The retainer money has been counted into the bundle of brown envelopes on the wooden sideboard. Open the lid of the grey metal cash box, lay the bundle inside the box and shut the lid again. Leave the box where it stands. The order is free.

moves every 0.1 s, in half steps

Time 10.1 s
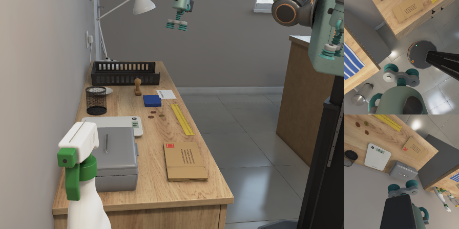C522 R506541521484596479581501441040e571440513 L587537429487599511564500577040e664453420

hold
R498516490
R494542473500498502500
R491564459504482509500
R492576451510460518500
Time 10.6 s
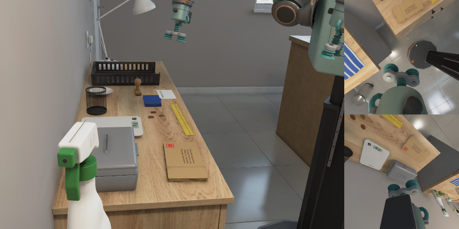C522 R505551514481596479586506449040e566443509 L587537430487599510564500577040e664453420

R494574450514448526500
R494568454516442529500
R497562458518442529500e483548432
R498556460520442528500e490552433
R496554462520442528500e495552436
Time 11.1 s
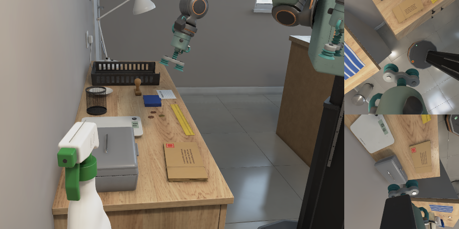C522 R503568502467593482594534502040e560456492 L587537430487599510564500577040e664453420

R496554462522444528500
R496552464526446527500
R496550464528446527500
R496548464528446527500
R497550466530448526500
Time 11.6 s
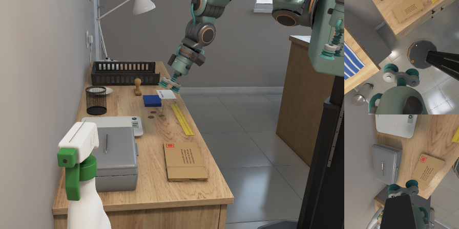C522 R502582493453587484568547556040e562472475 L587537429487599510564500577040e664453420

R497552466532448526500e511552457
R497552466534450525500e499538478
R495552466536452525500e494536483
R493554467538452525500e492544481
R493558465538452525500e490552480
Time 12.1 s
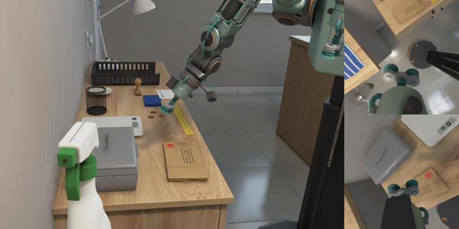C522 R501597483440579486523533592040e562484467 L587537430487599510564500577040e664453419

R492562463540454524500e488560480
R488568462542456524500e487572478
R484576463541458522500e487586478
R479574470532468518500e485582485
R478562482518484508500
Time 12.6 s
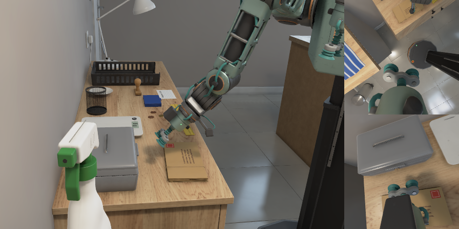C522 R497615473431571488485501599040e558504462 L587537429487599510564500577040e664453419

R484540491
R493520495500500502500
R498506498
hold
R500498500500500500500
hold
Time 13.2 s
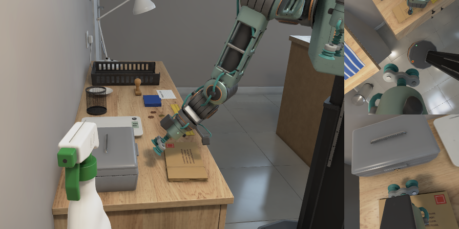C522 R495619473430571489484500599040e557510462 L587537429487599511564500577040e664453419

hold
R493510497
R483524489
R470532486
R460530486
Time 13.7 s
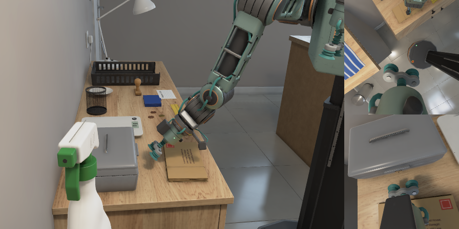C522 R492624471430571489484500599040e555514462 L587537429487599510564500577040e664453419

R461520488
R470506492
R481494496
R487486497
R492480500
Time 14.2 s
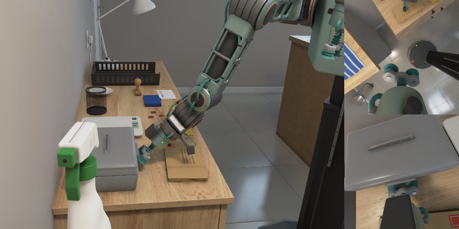C522 R484625469430571489484500599040e551516464 L587537429487599510564500577040e664453419

R498478500
R498468500499500504500
R494454499498500509500
R487442499499500515500
R481434498498500519500
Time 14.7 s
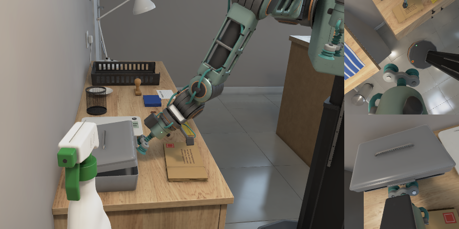C522 R483615469426567488484500599040e553509464 L587537429487599511564500577040e664453419

R470434494497498523500e524482489
R462438494496500529500e522498487
R457444491495500534500
R453454492493500536500
R451464490493498536500
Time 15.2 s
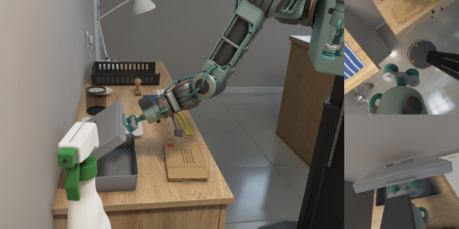C522 R473599467411544486484500599040e557510462 L587537430487599510564500577040e664453419

R447468489493498536500
R448470488493500536500
R453474492494500538500
R458478493496500538500
R464482493495500536500
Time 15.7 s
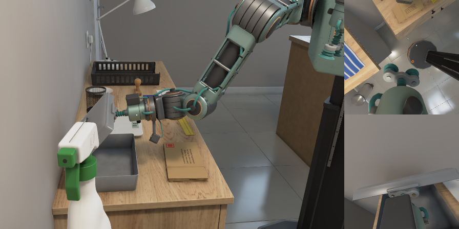C522 R460592465402512484484500599040e553525463 L587537429487599510564500577040e664453419

R468484493493498536500
R470488494494498538500
R472490494494498538500
R474490493493498536500
R474492493495498534500
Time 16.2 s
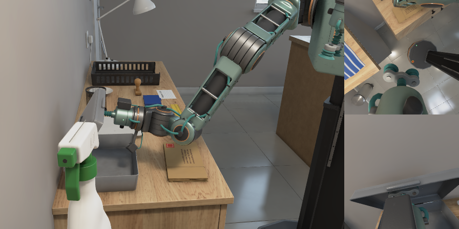C522 R451588463404478484484500599040e549547470 L587537429487599510564500577040e664453419

R470492492494500532500
R472494494
R476494495502498498460
R477494497503498485500
R474494495504500479500
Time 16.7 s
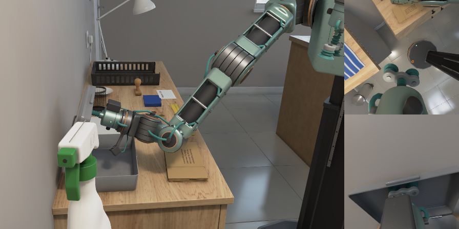C522 R444586462406469485484500599000e545555477 L586537430487599510564500577040e664453419

R468496495504500472500
R462496494505500466500
R460498494507502464500
R460502496507502466530
R473500498505500474500
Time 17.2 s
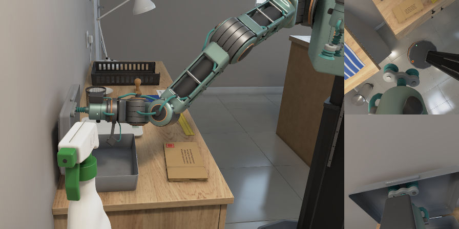C522 R434587461401497484484500599000e542538473 L587537429487599510564500577040e664453419

R487498499
hold
R502500502
hold
hold
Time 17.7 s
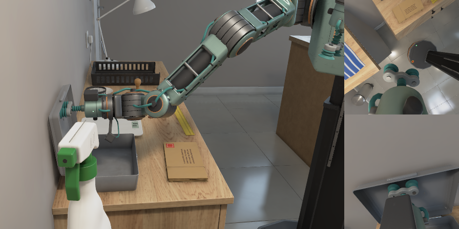C522 R432586460401502484484500599040e542535473 L587537429487599510564500577040e664453419

hold
R504500501
R530498506501500496500
R562498511500502492500e535460464
R592496519502502479500
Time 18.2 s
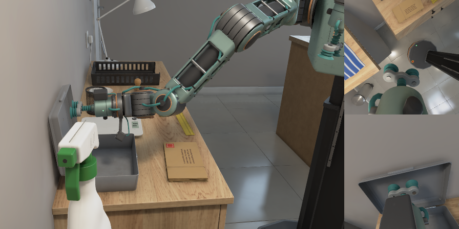C522 R441587462402508484484500599040e545530469 L586537430487599511564500577040e664453420

R616500524504502462500
R629506530507504447500
R632514535508506439500
R630522536508506433500
R628530534509504428500
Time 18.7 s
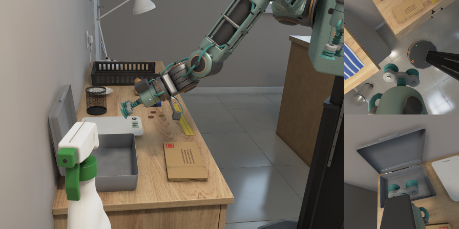C522 R476591470418556488487501599040e559498462 L587537429487599511564500577040e664453420

R629540532509504428500e510408529
R629548530508504431500
R622554527509504435500
R612558525508504443500
R588552520505504456500
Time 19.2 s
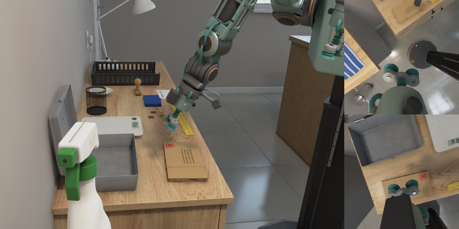C522 R507604477459591496490500600040e558483469 L587537430487599511564500577040e664453419

R562542513504502471500
R536526507503500483500
R517512503
hold
hold
R500500500
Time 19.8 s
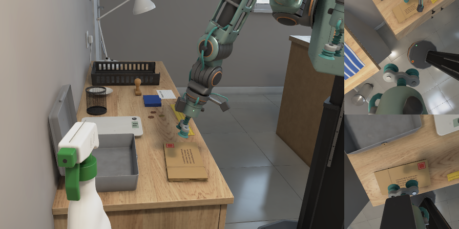C522 R514609479469595497491500600040e555485470 L587537429487599511564500577040e664453419

hold
R502502500500500498500
R504514501500500492500
R506530501501500485500
R506544501501502477500
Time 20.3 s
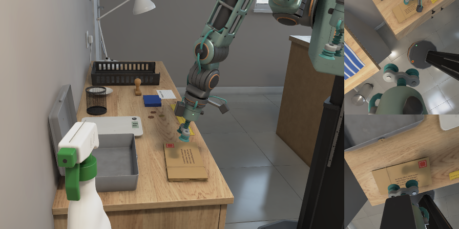C522 R515613478476597498491500600040e552487471 L587537429487599510564500577040e664453419

R506552501502500471460
R506556499504500469500
R506554499502500471500
R504546501502500479500
R502538502
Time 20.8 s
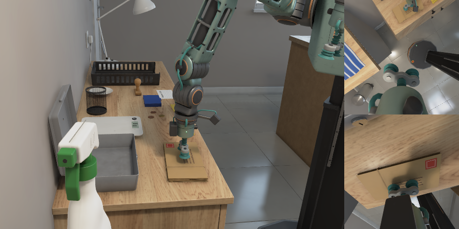C522 R516627479499600500491499600000e540498476 L586537430487599510564500577040e664453419

R502530500
R502522500
R500512500
R500500500
R498480500
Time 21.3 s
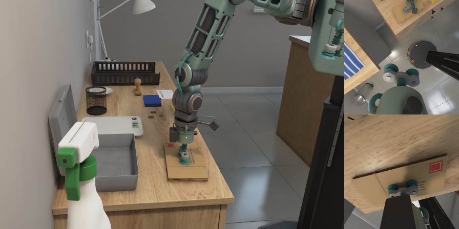C522 R516630478499600500491500600000e539503476 L587537429487599510564500577040e664453419

R494454499e513460501
R485430497e516440507
R476420495e514432516
R469432496e508448517
R469454496500500498500
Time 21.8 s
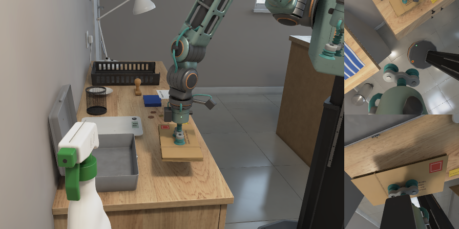C522 R511613478499600500491500600000e542489479 L587537430487599511564500577040e664453420

R479478496
R491494498
hold
hold
R481498496
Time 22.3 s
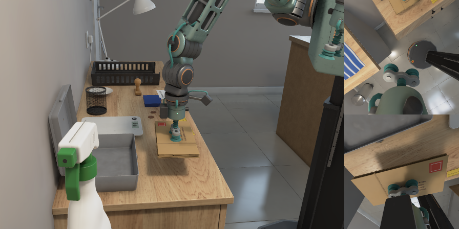C522 R508611477500600500491500600000e541487480 L587537429487599511564500577040e664453420

R455496489500498500500
R430496480500496500500
R413496474500494500500
R404496471500492500500
R402496472500492500500
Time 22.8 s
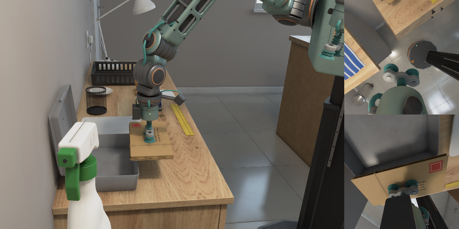C522 R487610471501600500486500599000e534494484 L587537429487599510564500577040e664453420

R402498474500492502500
R407502477500494502500
R420508480
R432516486 L500500500
R447534491
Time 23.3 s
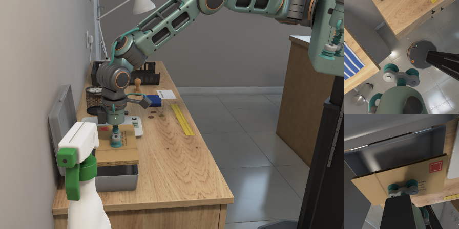C522 R465612466500600501484499599000e525511491 L587537429487599510564500577040e664453420

R461550492498498500500
R480556494
R493556497
R500550498
R502540500
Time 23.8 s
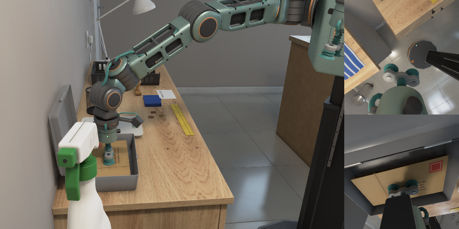C522 R461626465500600500483500599000e522531496 L587537429487599511564500577040e664453420

R502530500
R500522500500500500530
hold
hold
hold
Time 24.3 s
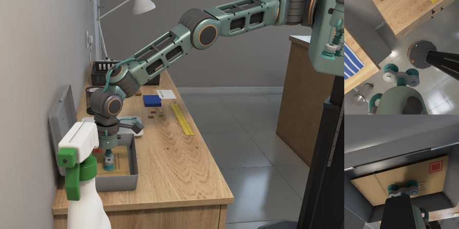C522 R461629465500600500483500599040e522536497 L587537429487599510564500577040e664453420

R502502500
R502500500
hold
hold
hold
R498472500500500508500
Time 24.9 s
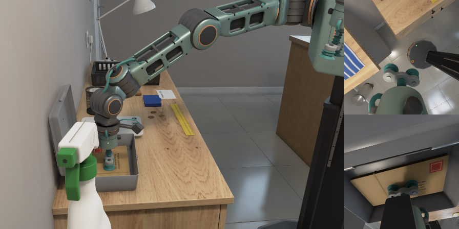C522 R461630465500600500483500599040e522536497 L587537429487599511564500577040e664453420

R498444498497500517500
R497420497493500536500e537370435
R496412501491502553500e563372419
R492410502489502564500e576392423
R488418501489500566500
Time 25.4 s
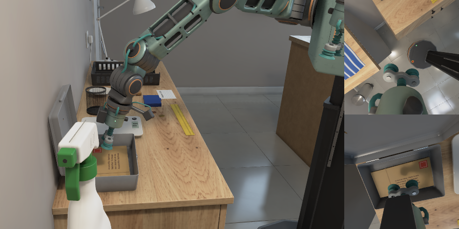C522 R460611465464593494484501599040e533506481 L587537429487599511564500577040e664453420

R484428499491500565500
R479434496489500566500
R472438494490500568500
R463442491490500568500
R452452488489500566500
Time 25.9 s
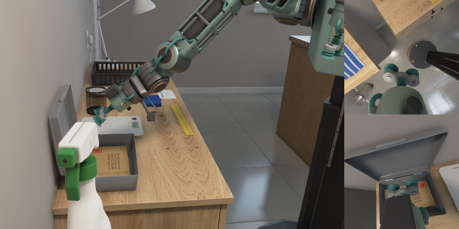C522 R454592464418555487484500599040e547503469 L587537429487599511564500577040e664453420

R439464484489500566460
R426478481491500561500
R421492482490498551500
R434502487494500532500
R452504494497500513500
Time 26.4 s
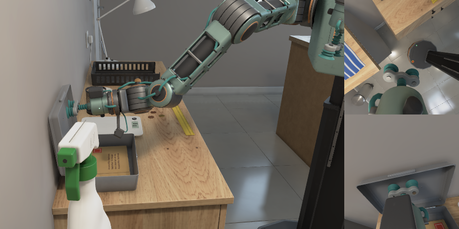C522 R435586461402511484484499599000e542527471 L586537429487599510564500577040e664453420

R466504495
R477504497
R487504499
hold
hold
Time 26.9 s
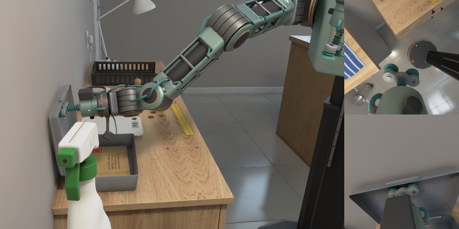C522 R430587460402509484484500599000e539531474 L587537429487599511564500577040e664453420

hold
hold
hold
R498502500
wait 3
R513500501499500513500
R529496504495500526500
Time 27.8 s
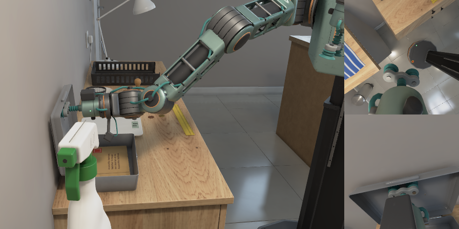C522 R432586460401503484484500599000e540533474 L587537429487599511564500577040e664453420

R538496504495498534500
R540498504493498534500
R542502503493498536500
R542504503493498536500
R540508504493498534500
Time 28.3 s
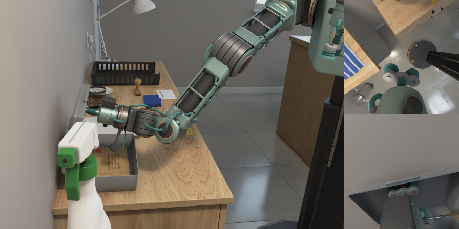C522 R443586462405471486485500599000e543549476 L587537430487599510564500577040e664453420

R535508503494498530530
R523508501496496517500
hold
hold
R502500500
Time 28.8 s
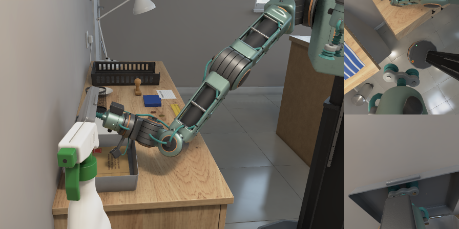C522 R446587463409461485484500599040e544560480 L587537429487599511564500577040e664453419

R513502503502500489500
R524506507505502474500
R528504508505502466500e518406441
R528502506507500464500e514402452
R524502507507502464500e514402462
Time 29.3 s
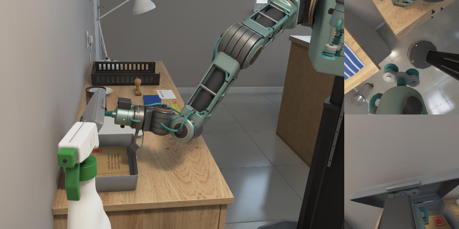C522 R453588463402486483483499599040e547542470 L587537429487599511564500577040e664453420

R522504508506502462500
R524510507506502462500
R526512507506502462500
R530518506506502462500
R530522508506500462500
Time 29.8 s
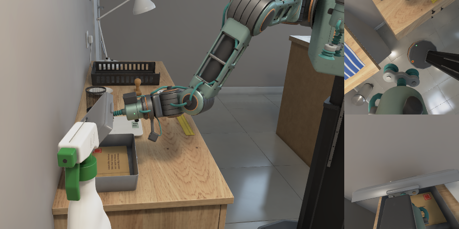C522 R460593465404521484484500599040e550519465 L587537429487599511564500577040e664453420

R530524508506500460500
R528524508506502460500
R528526506506502462500
R528526506506500462500
R530528506506500460500
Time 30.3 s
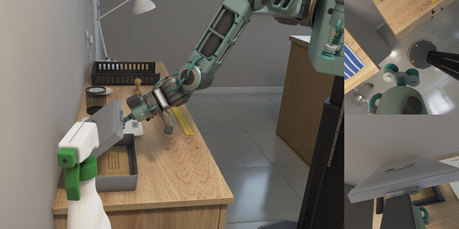C522 R468600466417554487484500599040e550505466 L587537429487599511564500577040e664453419

R530528506506500460500
R532532506506500462500
R532534507506500462500
R534536507506500462500
R537536509507500466500
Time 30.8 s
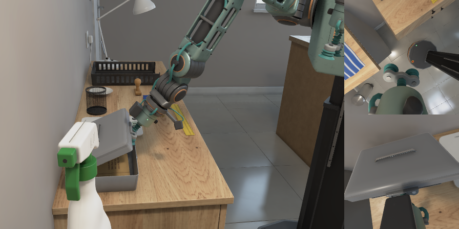C522 R476610467440580491484500599040e545498472 L587537429487599511564500577040e664453419

R537534509504500479500
R536532507499500496500
R529532504496500511500
R521532502496500519500e526546468
R511530502498500521500e526546470
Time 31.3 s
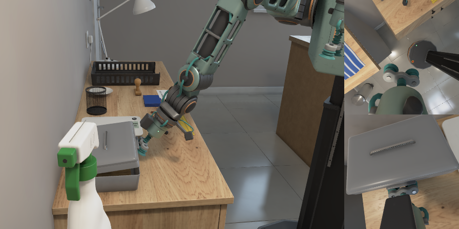C522 R484619469438578490484500599040e546505469 L587537429487599510564500577040e664453420

R508526500499500516500
R506520501497500513500
R510516500496500511500
R517508503500500508500
R523498503
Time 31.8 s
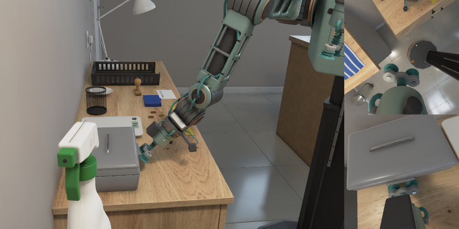C522 R486624469430571489484500599040e550513465 L587537429487599510564500577040e664453420

R534480505
R539470508
R524476505
hold
hold
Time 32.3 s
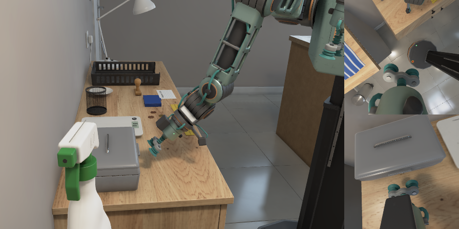C522 R492619470430571489484500599040e554508464 L587537429487599510564500577040e664453419

hold
hold
R502498502
hold
hold
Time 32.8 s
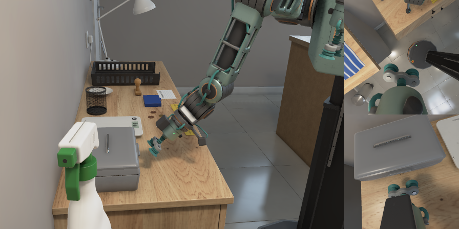C522 R492619470430571489484500599040e554508464 L587537429487599510564500577040e664453419

R500500500
hold
hold
R515484503
R530468506
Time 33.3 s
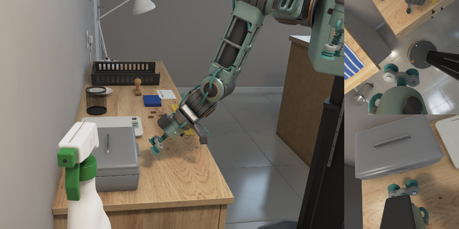C522 R494617471431571489484500599040e554507463 L586537429487599511564500577040e664453419

R542450507
R551436508
R551428510e523424511
R549428508500502502500e522424516
R536440507
